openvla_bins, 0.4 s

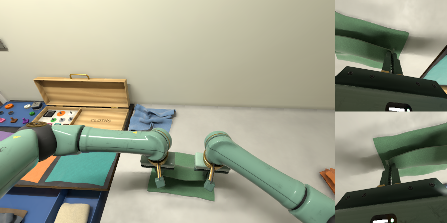R 146 232 602, 1 64 77, -99 -7 7, 5. L -30 226 613, 1 65 76, -99 -7 8, 4. Base. Head 11 43. Camera 1467, 0 -73 -68

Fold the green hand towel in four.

127 158 138 120 129 131 8 127 156 139 122 129 130 6 128 128 128 128 128
